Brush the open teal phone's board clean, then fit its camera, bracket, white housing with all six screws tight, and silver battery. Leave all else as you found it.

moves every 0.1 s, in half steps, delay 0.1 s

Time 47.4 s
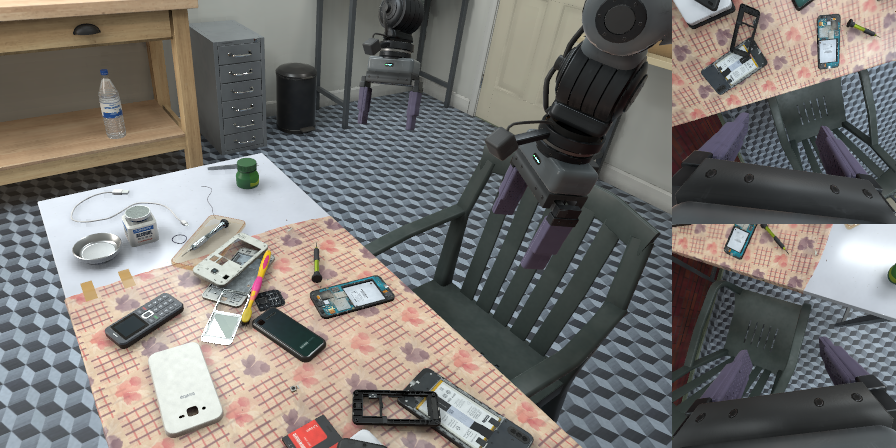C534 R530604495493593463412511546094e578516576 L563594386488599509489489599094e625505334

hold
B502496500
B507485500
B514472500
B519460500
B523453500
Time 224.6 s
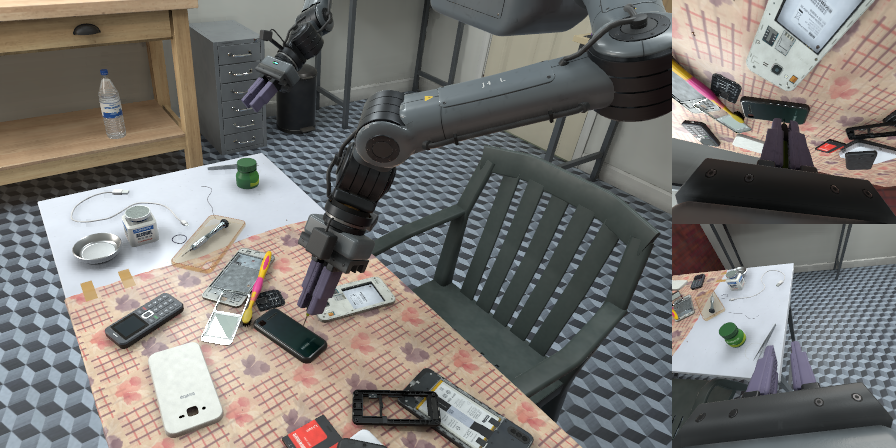C534 R454616544442558443430500571022e500535649 L498632391476594475573501432010e582538392

L521504535540500460500
L512508524532500470500
L507506513522500480500
L505504506512500489500
L503502503
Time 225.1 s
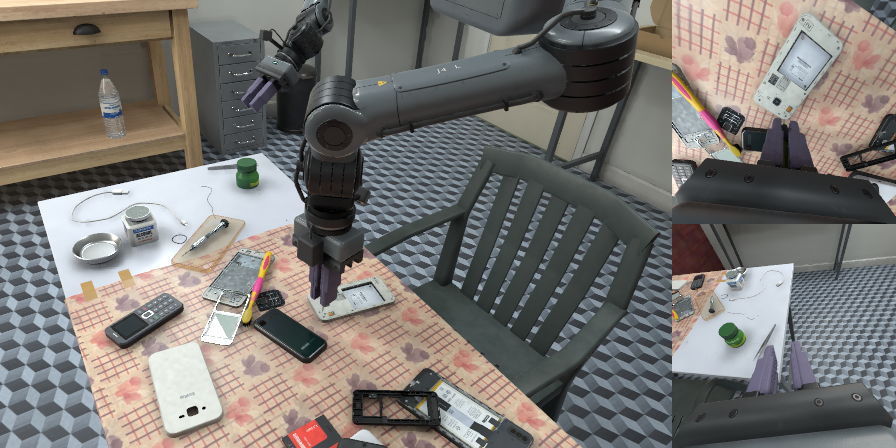C534 R454616544442558443430500571022e500535649 L502633397499600499573500432010e571539395

L501502501501500499500
L500500500
hold
L500502500
L500506500
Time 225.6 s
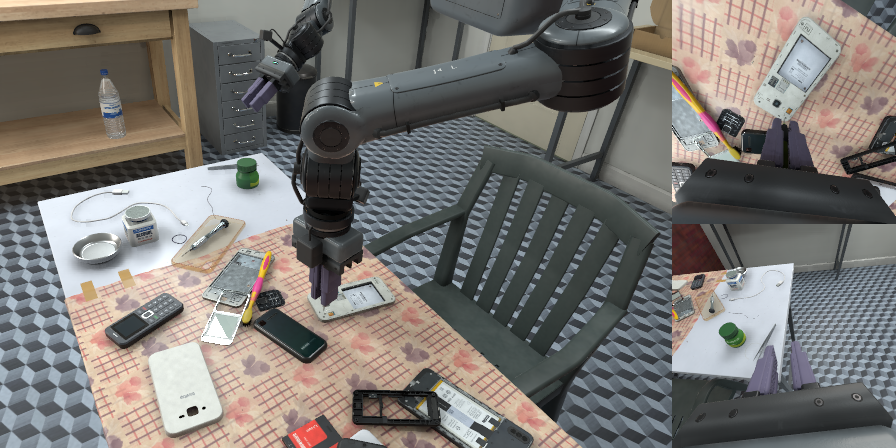C534 R454616544442558443430500571022e500535649 L502633397500600500573500432010e570539396

L500508500
L500508500
L501506501
hold
L501500501
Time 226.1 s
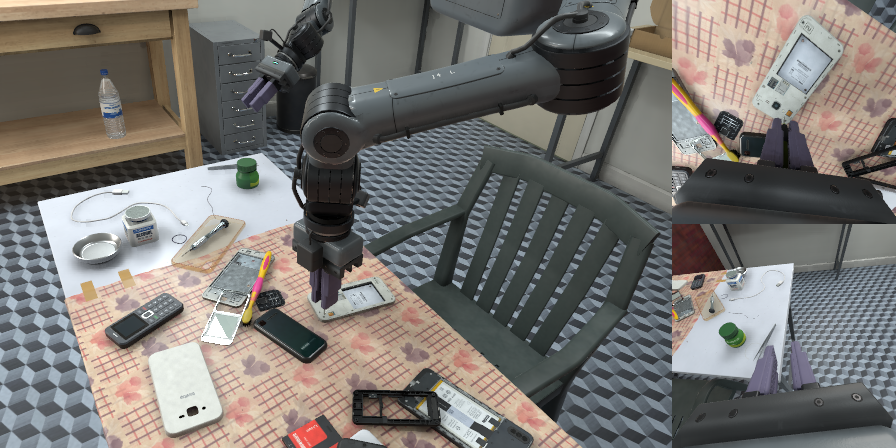C534 R454616544442558443430500571022e500535649 L502635397500600500573500432010e570540396

hold
L500496500500496500500
L499490499500490500500
L497490494500472500500
L496496484500440500500
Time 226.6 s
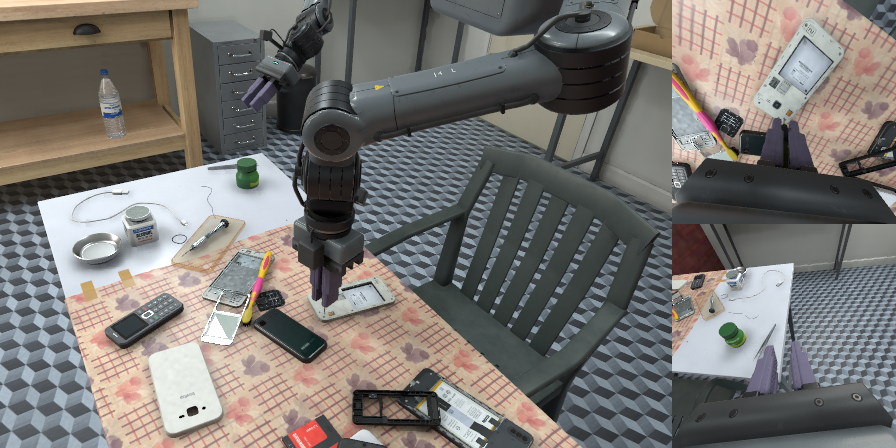C534 R454616544442558443430500571022e500535649 L502634397500600500580500440010e570540396

L496502484500430500500
L496504490500454500500
L499504496500480500500
hold
hold
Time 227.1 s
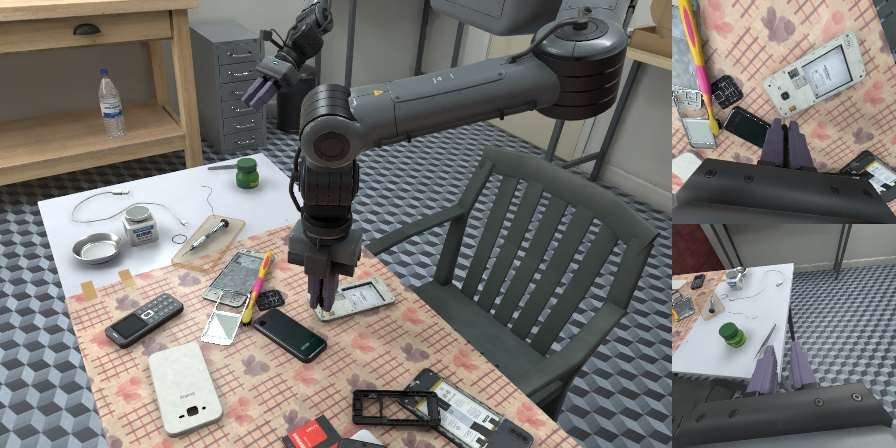C534 R454616544442558443430500571022e500535649 L501634394500600500596500473010e570542397

hold
hold
hold
hold
hold
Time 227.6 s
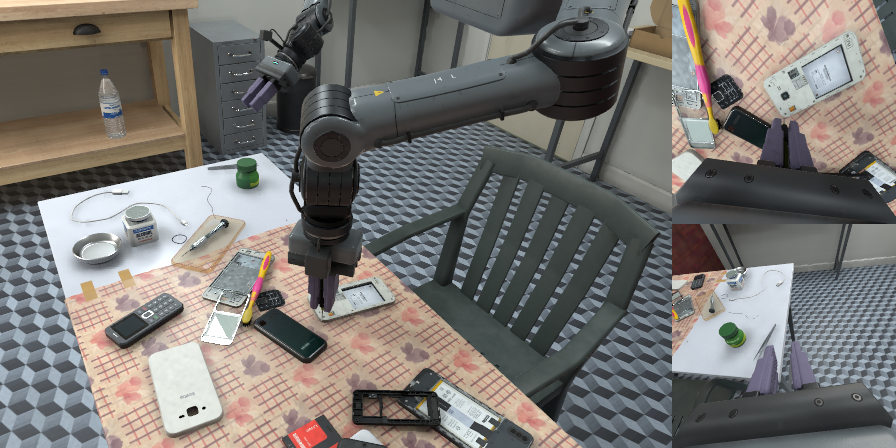C534 R454616544442558443430500571022e500535649 L502634394500600500596500473010e570542396

hold
hold
hold
hold
L500502500
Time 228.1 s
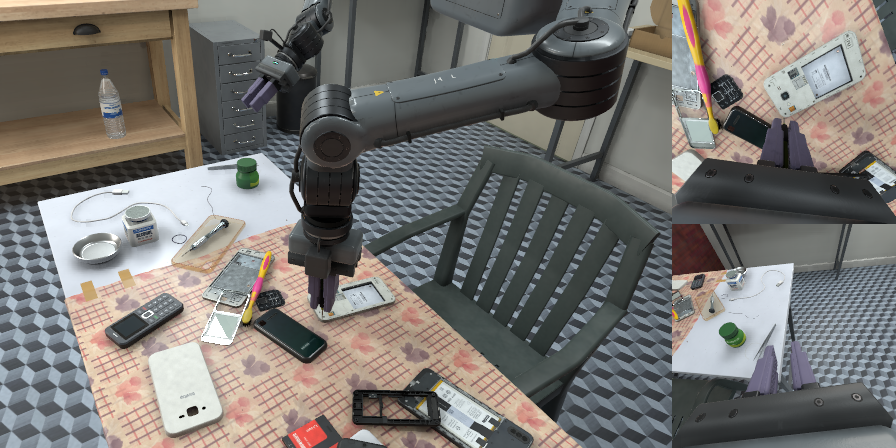C534 R454616544442558443430500571022e500535649 L502634394500600500596500473010e570542396

hold
L500502503
L503502506
L504500507
L504500507e503494497
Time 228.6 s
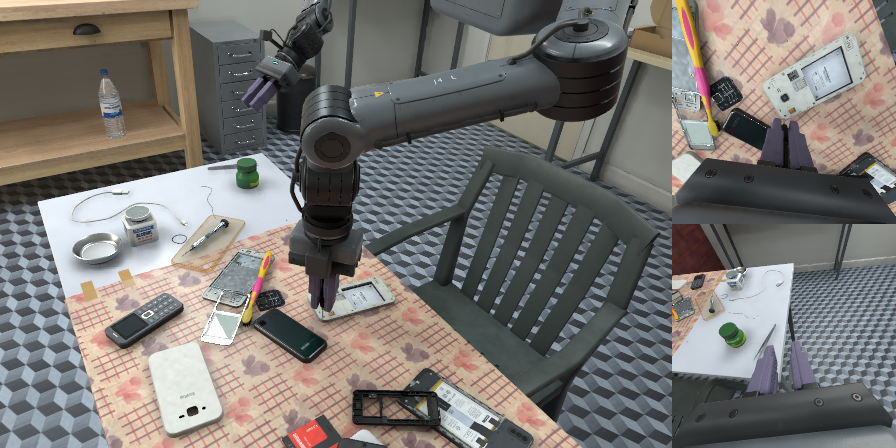C534 R454616544442558443430500571022e500535649 L502635395500600500596500473010e570542396

L503500506
L501500504
L501500504
hold
hold
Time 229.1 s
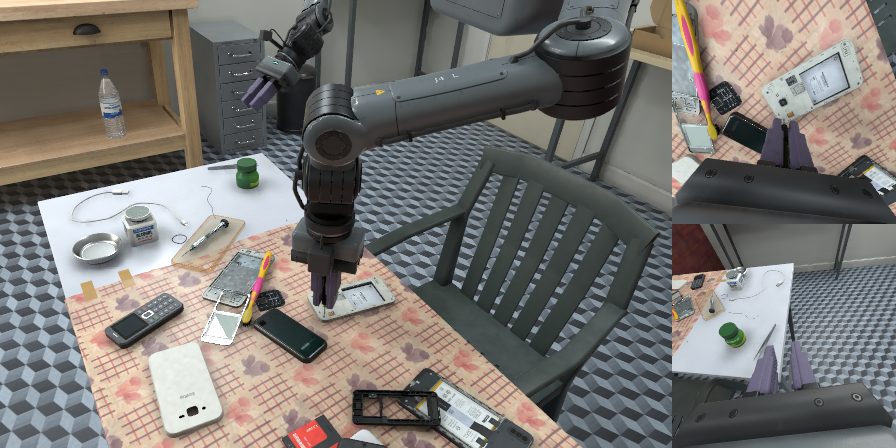C534 R454616544442558443430500571022e500535649 L502635397500600500596500473010e571541396

L499498499
hold
L500500497
L500500497
L500500497
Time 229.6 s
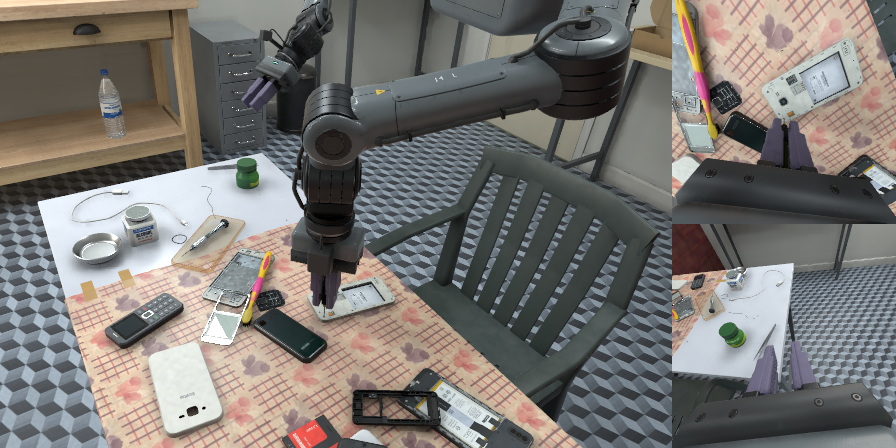C534 R454616544442558443430500571022e500535649 L502635396500600500596500473010e571541396

L499500499
hold
hold
hold
hold
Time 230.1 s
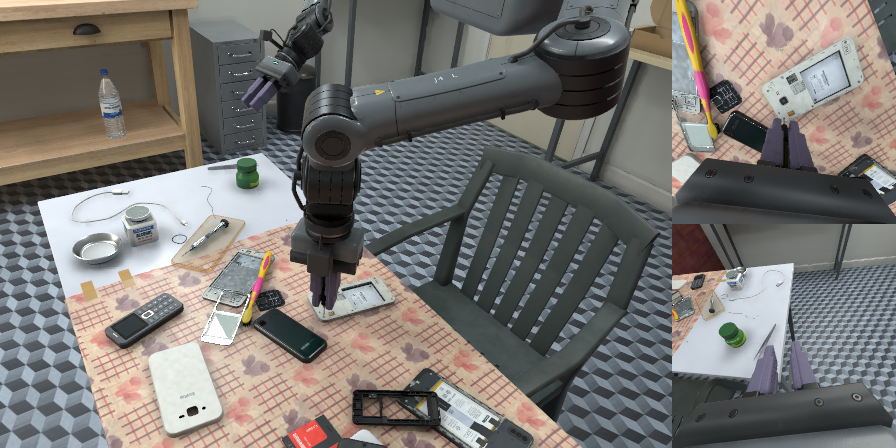C534 R454616544442558443430500571022e500535649 L502635396500600500596500473010e571541396

L501500501
L501500504
hold
L501500501
hold
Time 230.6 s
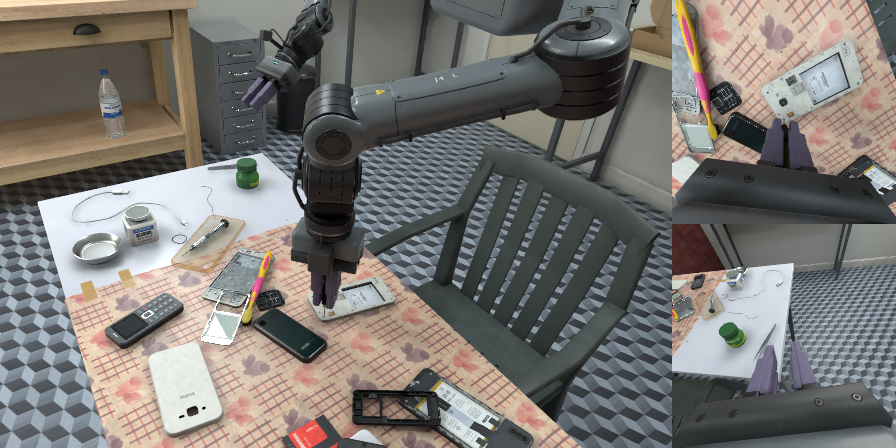C534 R454616544442558443430500571022e500535649 L502635397500600500596500473010e571541396

hold
hold
hold
hold
L499498499
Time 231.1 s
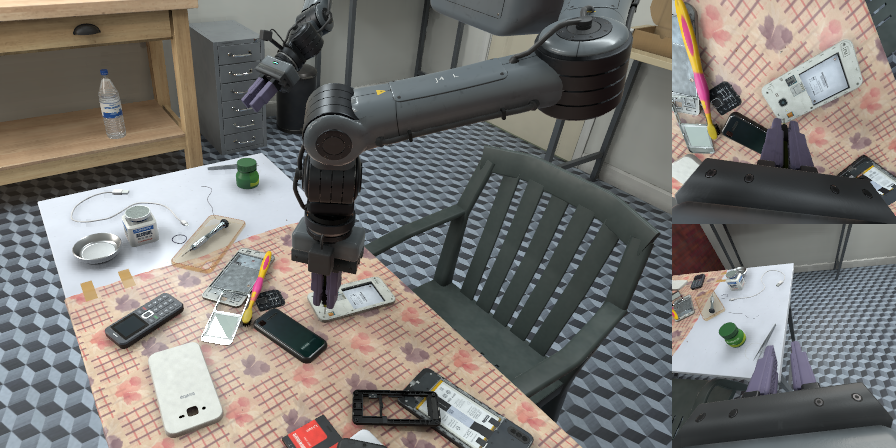C534 R454616544442558443430500571022e500535649 L503635397500600500596500473010e571541396

hold
L497500497
hold
L500500497
hold
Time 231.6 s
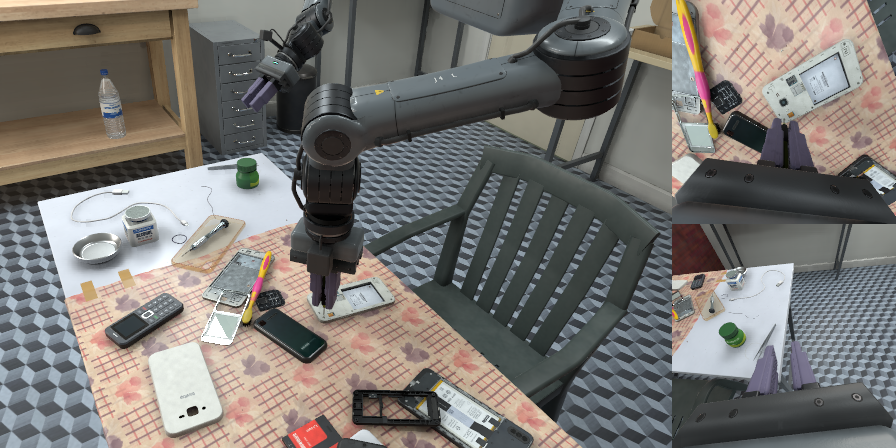C534 R454616544442558443430500571022e500535649 L502635396500600500596500473010e571541396

hold
hold
hold
hold
hold
